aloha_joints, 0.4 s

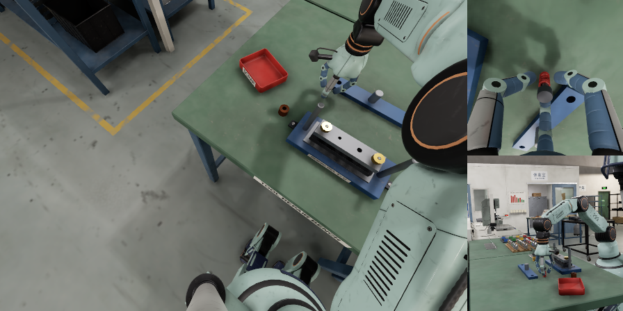R joints -27 38 65 -5 68 27, 537 271 32, 0 0 -100, 100 1 0, 31, tips 0 -24 147, 20 11 146, -20 12 147. Torso joints 160. Base. Camera 25 245 534, 28 23 -93, 62 -78 0
[-0.464, 0.656, 1.130, -0.088, 1.182, 0.474, 0.22, 0.000, -0.024, 0.147, 0.020, 0.011, 0.146, -0.020, 0.012, 0.147, 0.160, 0.000, 0.000, 0.000]

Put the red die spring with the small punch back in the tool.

[-0.464, 0.656, 1.131, -0.087, 1.182, 0.474, 0.13, 0.000, -0.016, 0.147, 0.015, 0.009, 0.146, -0.015, 0.009, 0.146, 0.160, 0.000, 0.000, 0.000]
